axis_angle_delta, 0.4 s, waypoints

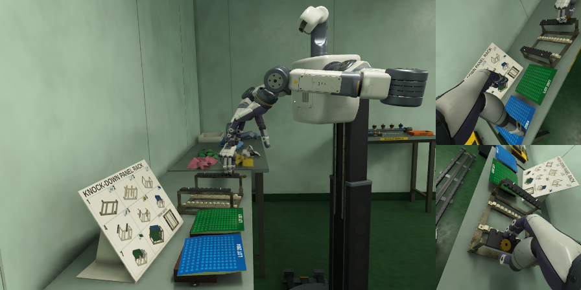R 389 -245 950, -1 0 -100, 62 78 0, 33, tips 14 23 124, 24 71 125, 6 71 125, -10 41 61, -22 40 55. L 476 294 1174, 0 -1 -100, -64 77 0, 96, tips 15 12 123, 21 -106 124, 4 -106 125, -13 -107 122, -28 -104 102. Base. Camera 816 1234 1336, -24 -96 -16, -97 25 -5

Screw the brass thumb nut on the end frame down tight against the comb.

right position: 0.0 0.0 0.1; rotation: 0.00 0.00 1.00 5.2; gripper: 3.4; thumb: 0.0 -0.1 0.0; index: 0.0 0.1 0.0; middle: 0.1 0.0 0.0; ring: 0.0 -0.2 0.4; little: 0.0 0.0 0.3
left position: 0.0 0.0 0.0
base: 0.0 0.0 0.0
